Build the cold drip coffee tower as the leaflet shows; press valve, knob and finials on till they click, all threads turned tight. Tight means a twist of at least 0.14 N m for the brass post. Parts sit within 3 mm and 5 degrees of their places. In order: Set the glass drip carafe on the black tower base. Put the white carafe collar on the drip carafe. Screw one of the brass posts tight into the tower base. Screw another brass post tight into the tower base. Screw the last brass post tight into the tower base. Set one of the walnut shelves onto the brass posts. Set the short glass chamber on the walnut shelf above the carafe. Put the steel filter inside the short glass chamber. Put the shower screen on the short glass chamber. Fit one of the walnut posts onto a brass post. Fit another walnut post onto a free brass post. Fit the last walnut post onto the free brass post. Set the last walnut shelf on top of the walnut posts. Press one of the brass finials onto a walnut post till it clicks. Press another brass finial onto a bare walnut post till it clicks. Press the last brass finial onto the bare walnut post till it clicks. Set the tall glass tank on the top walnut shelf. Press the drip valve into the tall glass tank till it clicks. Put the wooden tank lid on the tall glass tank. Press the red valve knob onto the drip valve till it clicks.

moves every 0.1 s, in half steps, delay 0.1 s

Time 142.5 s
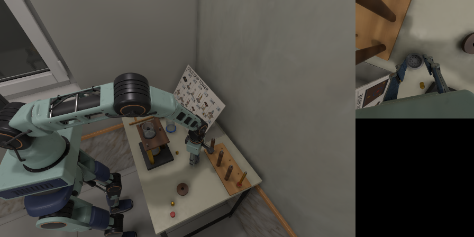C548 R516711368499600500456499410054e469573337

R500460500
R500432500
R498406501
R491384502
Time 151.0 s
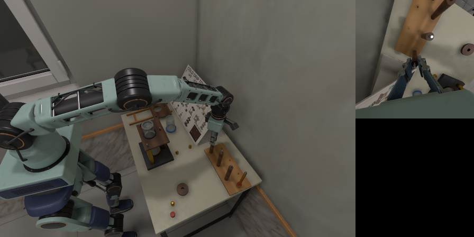C548 R539680378500600499456499410018e468571343

R482414512500486500500
R460404527500482500500
R437406541500480500500
R416414550499478502500
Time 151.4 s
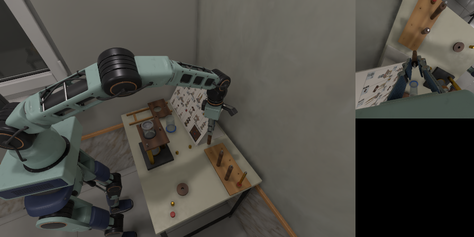C548 R532663382501600500466500406018e465559342

R403426553499476504500
R392438550499476502500
R382446545499476502500
R376452538499476502500
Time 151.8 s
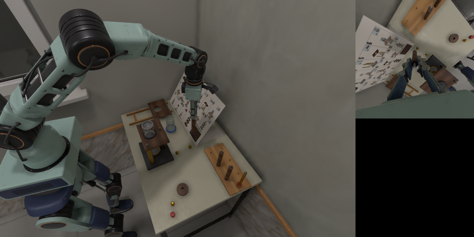C548 R507646394501600499485500401018e449534342

R374460529499476504500
R369466519499476504500
R366470508499476502500
R367474496501476502500
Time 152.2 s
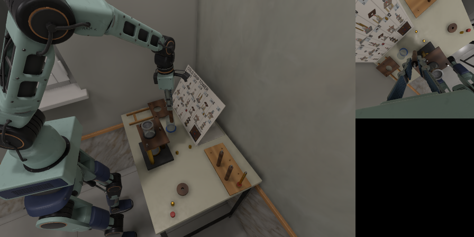C548 R479638399502600499503499400018e433520341

R365478487501476504500
R377484482499478504500
R396490479499482504500
R425496480499486504500
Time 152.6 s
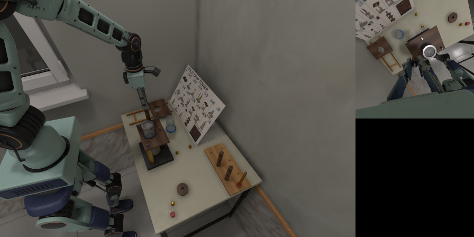C548 R456635395501600499518499402018e419511338

R450500485499490502500
R475502493
hold
hold
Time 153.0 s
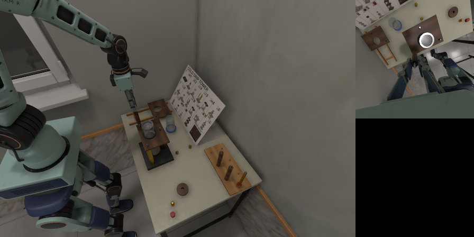C548 R446635393500600499524499403018e410508337

hold
R501506502
R501514502
R502518501
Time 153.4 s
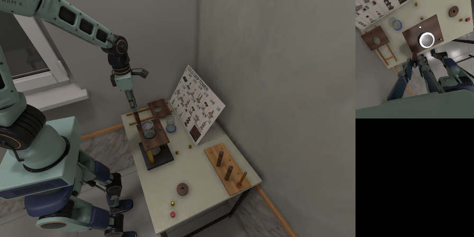C548 R446636393500600499523499403018e411508337

R500518500
R500516500
R500516500
R500516500
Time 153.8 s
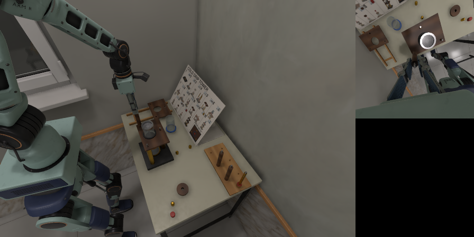C548 R446640393500600499523499403018e414509338

R502516501
R502510501
R500504500502500501500
hold
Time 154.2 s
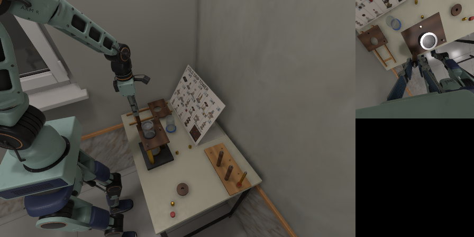C548 R447642393500600499523499403018e417510339

hold
R499500502500500500519
hold
hold
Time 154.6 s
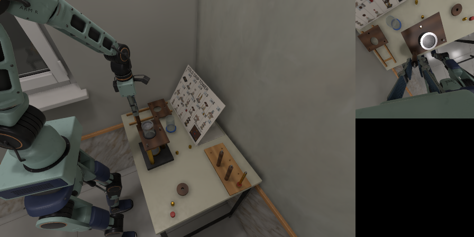C548 R446642393500600500524499403024e416510339

hold
hold
hold
R500498500
R500480500
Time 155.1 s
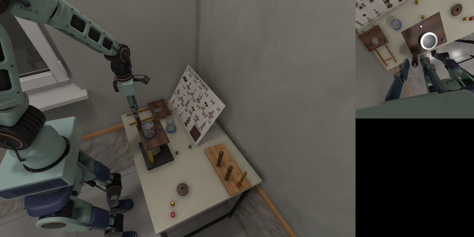C548 R446642393500600500523500403038e416510339

R500460500
R500446500
R502444499
R515456500
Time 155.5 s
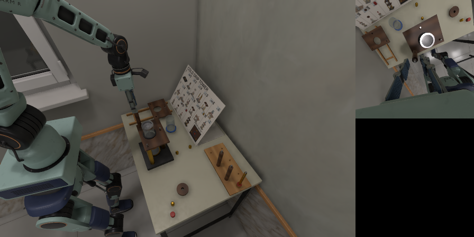C548 R447633393500600500523500403038e410508337

R527476499499502502500
R555496496499504502500
R581510490500506500500
R603524486500508500500
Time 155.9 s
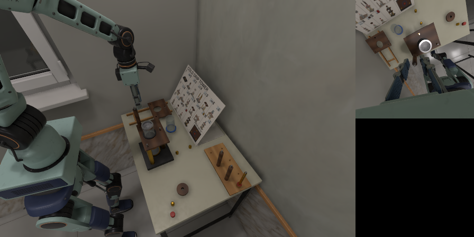C548 R458629392500600500521500402038e414509335

R617532481500510500500
R621538474500510500500
R620540468501510498500
R620542461499510496500
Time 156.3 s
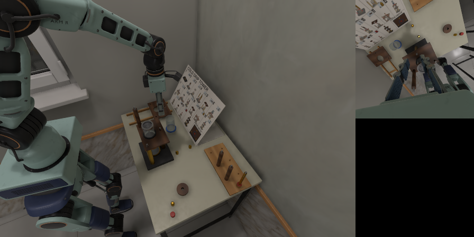C548 R484637387498600500514500401038e434519333

R621542458499510496500
R616544454501510498500
R611546447501512498500
R609546442501510496500
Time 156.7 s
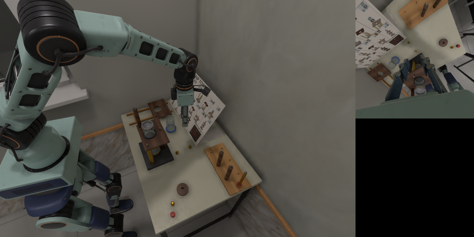C548 R506645378498600500507500400038e446529331

R608546438501510496500
R605548431501510498500
R602550426499510498500
R599550423499510498500
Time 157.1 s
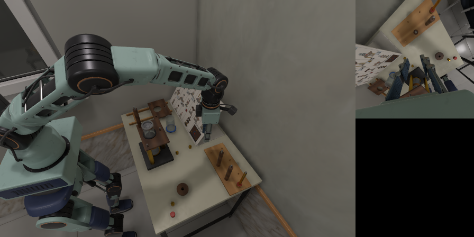C548 R531657361498600500498500400038e461550327

R593548423501510496500
R582544425501510496500
R567538433499508498500
R551532449499506498500
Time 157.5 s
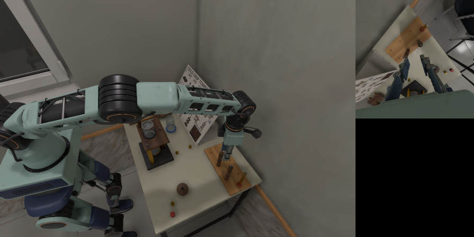C548 R547666347498600500492500400038e467565325

R533522467
R517510484499502496500
R505502497
hold
